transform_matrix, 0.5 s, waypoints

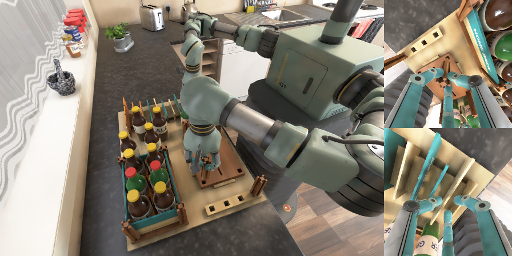R 382 -280 76, 0 -1 -100, -100 9 0, 28, tips 0 -22 146, 19 11 147, -19 11 147. L 520 112 157, -4 0 -100, 99 -9 -4, 14, tips 0 7 145, 16 -10 149, -17 -9 149. Base. Camera 659 373 607, -26 -64 -72, -92 40 -2
right matrix: -0.089 -0.996 0.000 0.382 -0.996 0.089 -0.005 -0.280 0.005 -0.001 -1.000 0.076; gripper: 0.028; thumb: 0.000 -0.022 0.146; index: 0.019 0.011 0.147; middle: -0.019 0.011 0.147
left matrix: 0.092 0.995 -0.040 0.520 0.996 -0.093 -0.002 0.112 -0.006 -0.040 -0.999 0.157; gripper: 0.014; thumb: 0.000 0.007 0.145; index: 0.016 -0.010 0.149; middle: -0.017 -0.009 0.149
base: 0.000 0.000 0.000

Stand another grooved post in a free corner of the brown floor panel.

right matrix: -0.089 -0.996 0.000 0.382 -0.996 0.089 -0.006 -0.280 0.006 -0.001 -1.000 0.076; thumb: 0.000 -0.022 0.147
left matrix: 0.092 0.995 -0.036 0.521 0.996 -0.092 -0.005 0.111 -0.008 -0.035 -0.999 0.146; gripper: 0.000; thumb: 0.000 0.004 0.144; index: 0.010 -0.008 0.147; middle: -0.010 -0.006 0.147
